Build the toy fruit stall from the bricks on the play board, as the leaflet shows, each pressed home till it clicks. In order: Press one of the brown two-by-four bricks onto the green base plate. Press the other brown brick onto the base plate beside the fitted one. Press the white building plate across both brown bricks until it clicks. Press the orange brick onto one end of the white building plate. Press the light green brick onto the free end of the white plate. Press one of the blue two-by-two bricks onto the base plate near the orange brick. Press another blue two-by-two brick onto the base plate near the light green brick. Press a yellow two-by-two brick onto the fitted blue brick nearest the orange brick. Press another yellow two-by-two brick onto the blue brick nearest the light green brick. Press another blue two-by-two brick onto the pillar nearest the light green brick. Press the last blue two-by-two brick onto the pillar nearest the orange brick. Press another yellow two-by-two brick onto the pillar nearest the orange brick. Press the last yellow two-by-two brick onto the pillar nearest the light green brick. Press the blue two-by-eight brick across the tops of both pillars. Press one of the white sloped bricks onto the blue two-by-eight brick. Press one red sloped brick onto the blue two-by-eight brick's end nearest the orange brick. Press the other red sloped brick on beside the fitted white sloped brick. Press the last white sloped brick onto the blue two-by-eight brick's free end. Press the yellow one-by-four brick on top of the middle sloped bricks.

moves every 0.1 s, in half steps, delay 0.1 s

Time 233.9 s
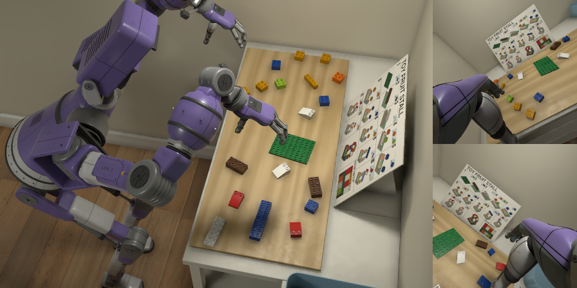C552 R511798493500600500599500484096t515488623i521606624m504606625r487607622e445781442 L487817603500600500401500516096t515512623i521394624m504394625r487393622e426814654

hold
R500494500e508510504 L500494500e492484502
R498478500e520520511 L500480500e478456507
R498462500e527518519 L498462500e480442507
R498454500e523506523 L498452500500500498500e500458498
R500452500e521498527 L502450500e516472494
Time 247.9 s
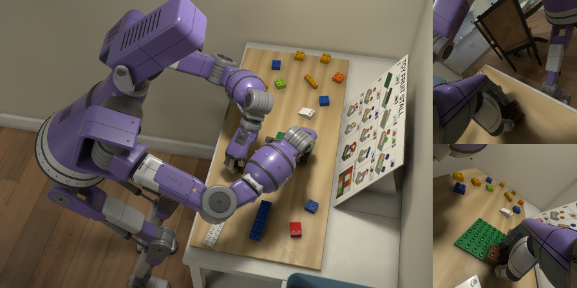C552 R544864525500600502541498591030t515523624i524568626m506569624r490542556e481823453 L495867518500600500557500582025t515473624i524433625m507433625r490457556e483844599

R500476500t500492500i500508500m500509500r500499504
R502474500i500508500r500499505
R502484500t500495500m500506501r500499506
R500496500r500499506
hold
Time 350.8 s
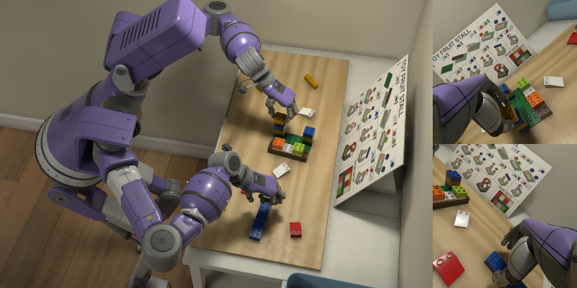C552 R513858476500600501600500491054t515512625i524581626m506582626r490540566e449807413 L530849549500600501407499537025t514474624i524434626m506434625r490457555e482813628

R491520456498538502500
R496516476498526502500 L502500502
hold
hold
R500502500i500499500m500499500
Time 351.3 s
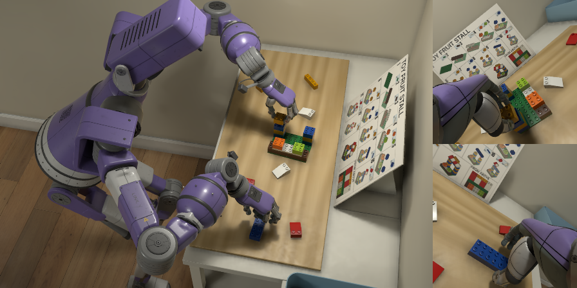C552 R511861468500600500594500467054t515512625i524581626m506582626r490540566e446808412 L530849549499600500407499537025t514474624i524434626m506434625r490457555e482813628

R502514500 L502504498500498498500
R502526500t501510499i500495500m500495499r500500499 L504508498500496496500
R500528500t500502500i500498500m500497500r500501500 L502512498
R500522500500500498500t500506499i500496499m500496499 L500512500
Rt500499500i500499500m500499500r500500501 L500508500
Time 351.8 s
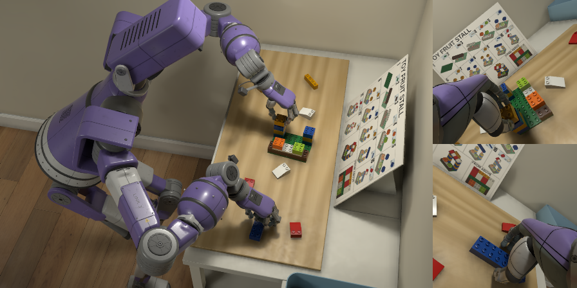C552 R511866467500600500594500467045t515517624i524578626m506578625r490540566e446809412 L531851548501600500406501535025t514474624i524434626m506434625r490457555e482814628

R500504500
Ri500501500
hold
Rt500502500i500497500m500497500 L500506500
Rt500508500i500491500m500492500 L500512500
Rt500512500i500488500m500488500 L498518500
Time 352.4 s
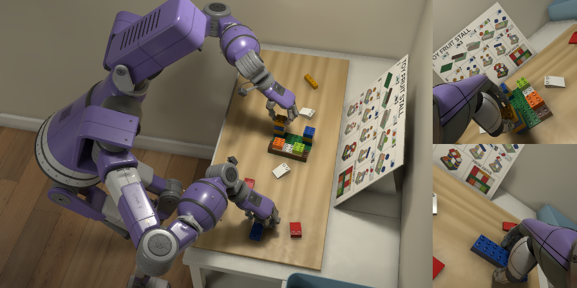C552 R511867467500600500594499467043t515518624i524576625m506576625r490540566e446810412 L531851548501600500406501535025t514474624i524434626m505434625r490457555e482814628

Rt500511500i500488500m500488500 L498524502t505465486m500517493
Rt500510500i500489500m500488500 L498526502
Rt501510497i499495498m500496498r500500498 L498526500
Rt502525492i498490496m500491495r500500497 L498524500
Rt504536485i497486494m500487492 L498516500
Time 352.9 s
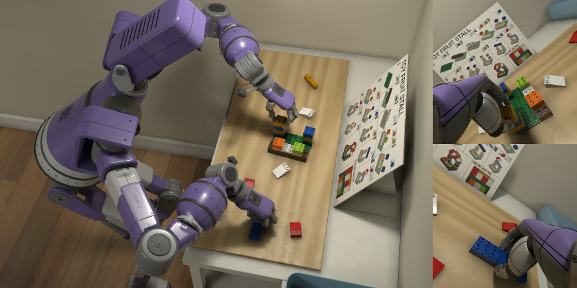C552 R511867467501600500594499467027t515524625i524566626m506567626r490540565e446810412 L531852548502600500406502535025t514475624i524435625m506434625r490457555e481815628

Rt504534486r500500497 L498508500
Rt504534486i498481494m499482493r500500497 L498506500500500502500
L498504500
Rr500500497
hold
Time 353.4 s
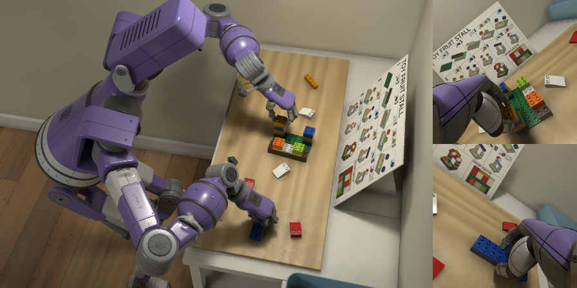C552 R511867467500600500594499467025t515527624i525567625m506567625r490540561e446810412 L531852548502600500406502535025t515475624i524435625m506434625r490457555e482815628

Rm499482492r500501497
hold
L498504500t503472491i498514496m499514495
Rr500501498 L498500500t501490498i499505499m500505499
L498498500t500501500i500499500m500499500
L500496500t500501500i500499500
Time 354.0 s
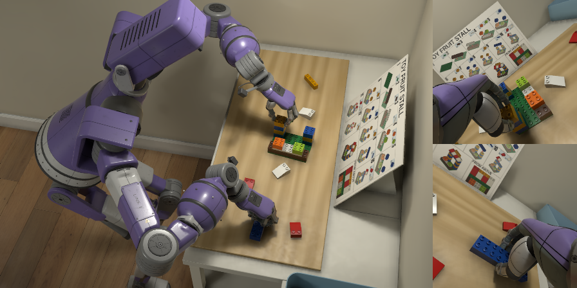C552 R511867467500600500594499467025t515527624i525567625m506567625r490542557e446810412 L531852548501600500406501535027t515476624i524434626m506434626r490457555e481815628

Rr500501499 L500490500t500501500i500498500m500498500
L500474504t500501500i500498500m500498500
L497458512500496500500t500505499i500495499m500495499r500501502e501474508
L491454539500480500500t500509500i500490500m500490500r500501505
L482462567500462502500t500510500i500488500m500488500r500501506
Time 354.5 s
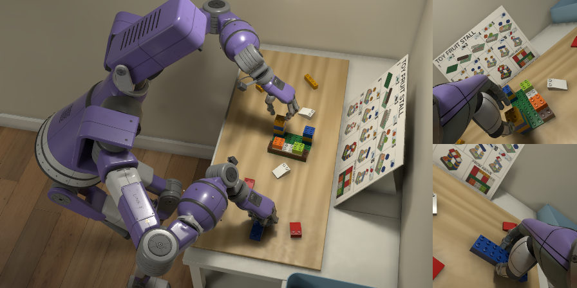C552 R511867467500600500594500467025t515527624i525567625m506567625r490543556e446810412 L530845551501600500405501532035t515480624i524430625m507429625r490458556e482812629

L478482592500454502500r500501505
L475506604500454500500r500501505
L473526610500454500500i499499500r500501504
L475538606500454502500r500501503
L477548602502452502500r500500502e435488542
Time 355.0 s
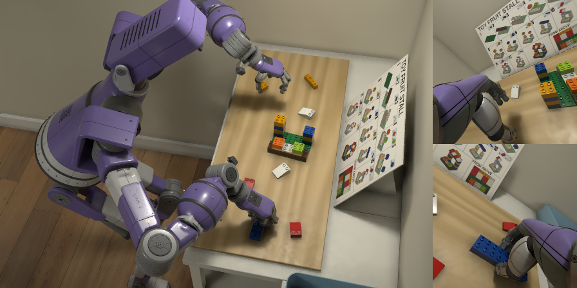C552 R511867467501600500594499467025t515527624i525567625m506567625r490543556e446810412 L524845577501600499401501489054t515488624i524419626m507419625r490460564e468808642

L478552594502454502500r500500501
L479552582500454500500
L482546567500454500500
L489538547500462502500
L494532528502472502500
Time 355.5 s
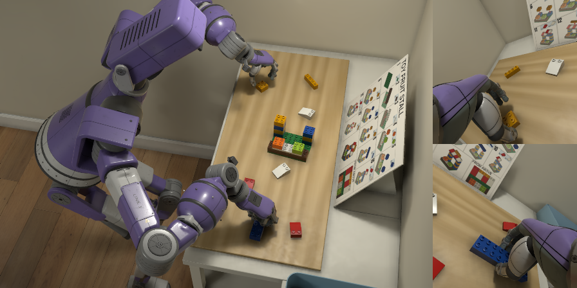C552 R511867467500600500594499467025t515527624i525567625m506567625r490543556e446810412 L519858600500600499415500448055t514488624i523419626m507419625r490460566e454806650

L497518514502484500500
hold
hold
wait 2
L502514498t500497500i500503500m500503500
L504526498t500491500i500508500m500509500
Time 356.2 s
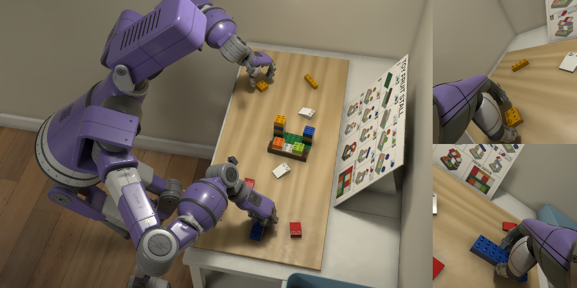C552 R511867467500600500594499467025t515527624i525567625m506567625r490543556e446810412 L518861603500600500420500439055t515488624i523419626m507419625r490460566e454808649

L502528498t500488500i500512500m500512500
L500522500t500488500i500512500m500512500
L500512500t500489500i500513500m500513500
Rt505534486 Lt500490500i500512500m500512500
Lt501495499i500503499m500503499
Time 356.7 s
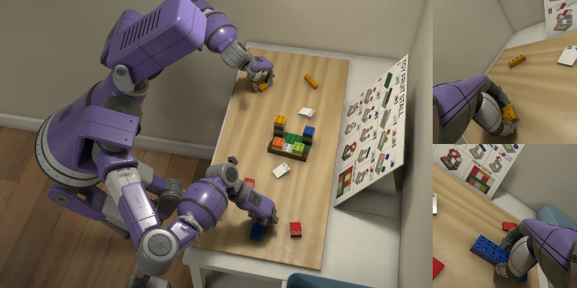C552 R511867467500600500594499467025t515527624i525567625m506567625r490543556e446810412 L519867603500600500420500439029t514476625i524432626m507432626r490460566e455810649

Lt502481494i499508496m499507495r500500498
Lt504468487i498514494m499513492r500500497
Lt504466486i497516494m499516492
Lt504465486i497519494m499518493r500500497
Lt504466487r500500497
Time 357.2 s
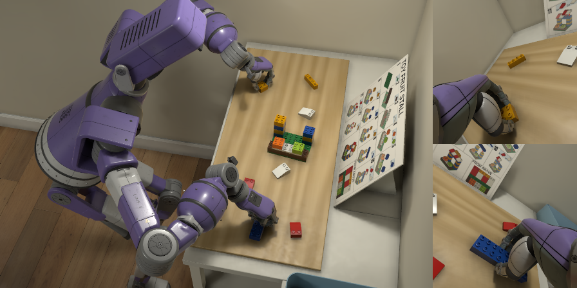C552 R511867467500600500594499467025t516526624i525567625m506567625r490543556e446810412 L519867602500600500420500440026t515474624i524434625m507433625r490460563e455810649

L500498500
L504482496r500500497
L509462485500502500500
L521450460500516500500
L536448437500530500500r500499498e545496479
